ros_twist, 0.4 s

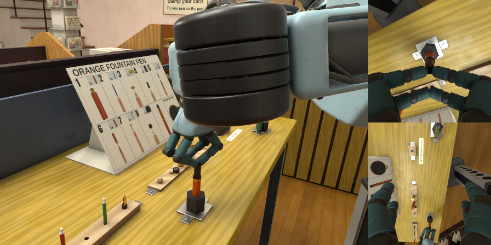R 250 -299 330, 0 0 -100, -97 26 0, 112, tips 19 -66 131, 19 66 131, -19 66 131, -19 -66 131. L 370 81 101, -1 0 -100, 68 74 0, 5, tips 19 11 107, 19 -11 107, -19 -6 107, -19 6 108. Base. Camera 305 626 397, 15 -93 -34, -98 -17 4

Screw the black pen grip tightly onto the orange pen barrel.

right_twist: {linear: {x: 0.000, y: 0.000, z: 0.000}, angular: {x: 0.00, y: 0.00, z: 0.00}}
right_gripper: {position: 0.112}
right_thumb: {thumb_x: 0.000, thumb_y: 0.000, thumb_z: 0.000}
right_index: {index_x: 0.000, index_y: 0.000, index_z: 0.000}
right_middle: {middle_x: 0.000, middle_y: 0.000, middle_z: 0.000}
right_ring: {ring_x: 0.000, ring_y: 0.000, ring_z: 0.000}
left_twist: {linear: {x: -0.038, y: -0.009, z: 0.000}, angular: {x: -0.01, y: 0.00, z: -2.11}}
left_gripper: {position: 0.003}
left_thumb: {thumb_x: 0.000, thumb_y: 0.000, thumb_z: 0.000}
left_index: {index_x: 0.000, index_y: -0.002, index_z: 0.000}
left_middle: {middle_x: 0.000, middle_y: -0.003, middle_z: 0.000}
left_ring: {ring_x: 0.000, ring_y: 0.003, ring_z: 0.000}
cmd_vel: {linear: {x: 0.000, y: 0.000}, angular: {z: 0.000}}
